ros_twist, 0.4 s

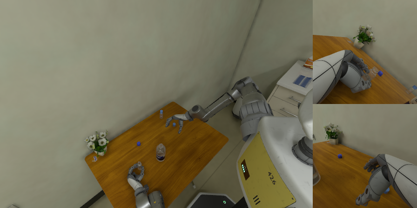R 370 -508 82, 30 34 -89, 85 -53 8, 87, tips 10 0 134, 25 102 135, 6 103 135, -11 103 132. L 594 -224 32, -21 -95 -24, -98 22 0, 22, tips 15 -28 135, 26 -66 136, 7 -66 135, -12 -47 60. Camera 456 247 1017, 4 -74 -67, -100 -5 0

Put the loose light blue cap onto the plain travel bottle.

right_twist: {linear: {x: -0.022, y: -0.134, z: -0.004}, angular: {x: -0.51, y: 0.35, z: 0.30}}
right_gripper: {position: 0.087}
right_thumb: {thumb_x: 0.000, thumb_y: 0.000, thumb_z: 0.000}
right_index: {index_x: 0.000, index_y: 0.000, index_z: 0.000}
right_middle: {middle_x: 0.000, middle_y: 0.000, middle_z: 0.000}
right_ring: {ring_x: 0.000, ring_y: 0.000, ring_z: 0.000}
left_twist: {linear: {x: 0.000, y: 0.000, z: 0.000}, angular: {x: 0.00, y: 0.00, z: 0.00}}
left_gripper: {position: 0.007}
left_thumb: {thumb_x: -0.002, thumb_y: -0.002, thumb_z: -0.001}
left_index: {index_x: 0.000, index_y: 0.000, index_z: 0.000}
left_middle: {middle_x: 0.000, middle_y: 0.000, middle_z: 0.000}
left_ring: {ring_x: 0.000, ring_y: 0.000, ring_z: 0.000}
